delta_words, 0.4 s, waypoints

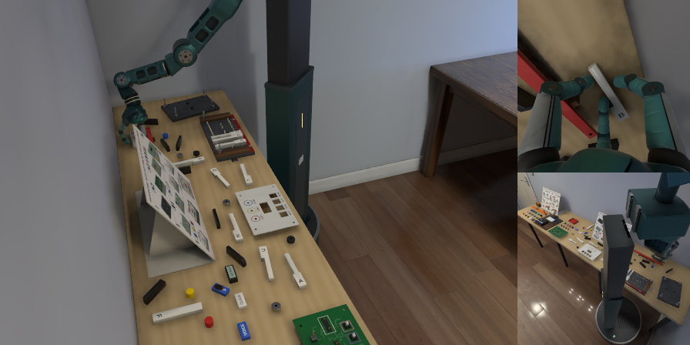R -538 936 1576, -18 98 -7, -77 -10 63, 36, tips 0 -27 152, 23 13 152, -23 13 152. Base. Camera 954, -2 58 82, 100 3 0

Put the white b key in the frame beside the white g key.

R right 0 close 13t500508498i492495498m508495498 B500500500
